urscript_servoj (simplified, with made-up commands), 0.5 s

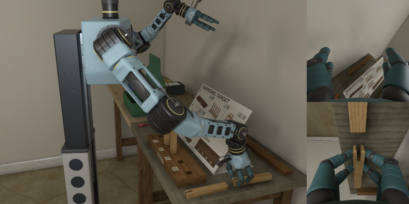R joints 38 34 -61 68 49 -58 -73, 536 -234 26, 22 6 -97, -25 97 0, 15, tips 18 -14 130, 19 17 130, -19 16 131, -19 -15 130. L joints 36 62 -3 131 -107 69 -66, 505 218 567, 80 -45 -41, -45 -89 9, 112, tips 19 66 131, 19 -66 131, -19 -66 131, -19 66 131. Torso joints 850. Base. Camera 145 -1137 669, 6 94 -33, 100 -6 0
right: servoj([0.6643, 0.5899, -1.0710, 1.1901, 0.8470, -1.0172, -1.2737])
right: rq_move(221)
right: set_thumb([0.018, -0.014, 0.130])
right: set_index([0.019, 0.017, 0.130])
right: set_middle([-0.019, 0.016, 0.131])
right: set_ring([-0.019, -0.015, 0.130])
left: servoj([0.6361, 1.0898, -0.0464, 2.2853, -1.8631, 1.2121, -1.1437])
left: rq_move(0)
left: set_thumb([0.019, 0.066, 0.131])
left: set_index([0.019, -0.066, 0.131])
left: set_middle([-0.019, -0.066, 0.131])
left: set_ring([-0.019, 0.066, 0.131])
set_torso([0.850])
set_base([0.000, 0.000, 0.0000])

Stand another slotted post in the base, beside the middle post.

right: servoj([0.6297, 0.7476, -0.9531, 1.4986, 1.0655, -1.2936, -1.0416])
right: rq_move(254)
right: set_thumb([0.018, 0.011, 0.115])
right: set_index([0.019, -0.022, 0.104])
right: set_middle([-0.019, -0.024, 0.103])
right: set_ring([-0.019, 0.024, 0.103])
left: servoj([0.6355, 1.0900, -0.0455, 2.2861, -1.8630, 1.2121, -1.1432])
set_base([0.000, 0.000, 0.0001])
